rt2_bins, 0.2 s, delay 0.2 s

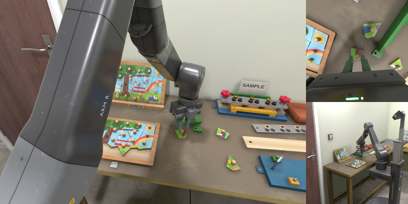R 529 -234 851, 1 1 -100, 54 -84 0, 23. Base. Camera 27 -186 1331, 79 12 -60, 16 -99 2

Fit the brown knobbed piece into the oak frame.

0 128 128 128 127 128 128 201 128 128 128
